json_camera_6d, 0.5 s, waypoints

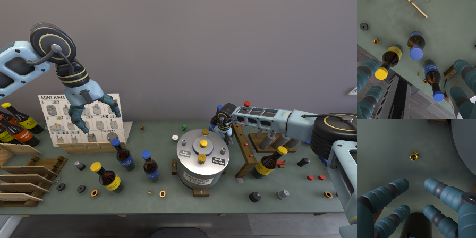R 228 123 700, 9 67 74, -99 17 -3, 16, tips 19 -16 131, 19 16 131, -19 16 131, -19 -16 131. L -259 -2 421, 0 70 71, 75 -47 46, 86, tips 19 51 131, 19 -51 131, -19 -51 131, -19 51 131. Base. Head 0 45. Camera 1369, 0 -70 -71
{"right": {"position": [0.228, 0.123, 0.700], "rotation": [0.144, 0.722, -0.676, -0.985, 0.169, -0.028], "gripper": 0.016, "thumb": [0.019, -0.016, 0.131], "index": [0.019, 0.016, 0.131], "middle": [-0.019, 0.016, 0.131], "ring": [-0.019, -0.016, 0.131]}, "left": {"position": [-0.259, -0.002, 0.421], "rotation": [-0.661, -0.531, 0.530, 0.750, -0.471, 0.464], "gripper": 0.086, "thumb": [0.019, 0.051, 0.131], "index": [0.019, -0.051, 0.131], "middle": [-0.019, -0.051, 0.131], "ring": [-0.019, 0.051, 0.131]}, "base": [0.000, 0.000, 0.000], "head": [-0.001, 0.786]}

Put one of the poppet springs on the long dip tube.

{"right": {"position": [0.242, 0.170, 0.716], "rotation": [-0.043, 0.697, -0.716, -0.996, 0.028, 0.088], "gripper": 0.016, "thumb": [0.019, -0.016, 0.131], "index": [0.019, 0.016, 0.131], "middle": [-0.019, 0.016, 0.131], "ring": [-0.019, -0.016, 0.131]}, "left": {"position": [-0.259, -0.002, 0.421], "rotation": [-0.661, -0.532, 0.529, 0.750, -0.470, 0.465], "gripper": 0.086, "thumb": [0.019, 0.051, 0.131], "index": [0.019, -0.051, 0.131], "middle": [-0.019, -0.051, 0.132], "ring": [-0.019, 0.051, 0.131]}, "base": [0.000, 0.000, 0.000], "head": [-0.001, 0.786]}
